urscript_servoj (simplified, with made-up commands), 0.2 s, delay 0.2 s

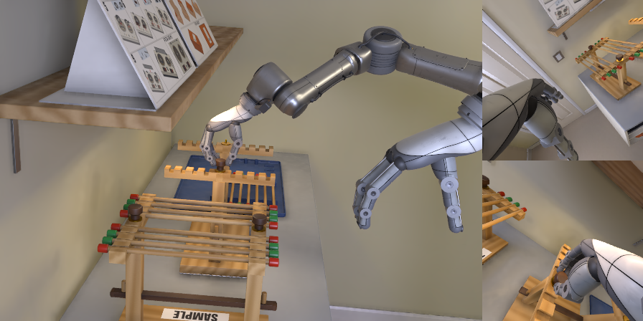R joints 94 49 -101 82 70 -49 68, 828 -201 310, -1 0 -100, 100 -3 -1, 20, tips 16 34 133, 24 69 135, 7 71 135, -11 65 132. L joints 22 85 8 130 80 -89 46, 519 431 461, 0 0 -100, -100 0 0, 104, tips 9 10 133, 25 -112 135, 6 -113 135, -11 -113 131. Torso joints 891. Base. Camera 717 1145 755, 4 -95 -31, -100 -7 6
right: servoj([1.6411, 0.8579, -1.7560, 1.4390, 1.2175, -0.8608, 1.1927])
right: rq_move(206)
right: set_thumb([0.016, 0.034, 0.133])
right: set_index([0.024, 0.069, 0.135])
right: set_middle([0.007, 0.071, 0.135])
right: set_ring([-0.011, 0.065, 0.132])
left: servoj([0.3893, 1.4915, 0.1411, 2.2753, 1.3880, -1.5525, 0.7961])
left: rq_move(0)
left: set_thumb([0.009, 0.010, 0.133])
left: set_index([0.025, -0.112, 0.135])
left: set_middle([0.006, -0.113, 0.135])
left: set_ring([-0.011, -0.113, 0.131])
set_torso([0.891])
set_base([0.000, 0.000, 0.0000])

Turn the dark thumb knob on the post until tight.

right: servoj([1.6823, 0.6652, -1.7820, 1.2781, 1.2504, -1.3335, 1.8572])
right: rq_move(244)
right: set_thumb([0.017, 0.055, 0.126])
right: set_index([0.023, 0.055, 0.131])
right: set_middle([0.006, 0.062, 0.132])
left: servoj([0.3928, 1.4928, 0.1399, 2.2758, 1.3898, -1.5534, 0.7977])
set_torso([0.890])
set_base([0.000, 0.000, -0.0002])
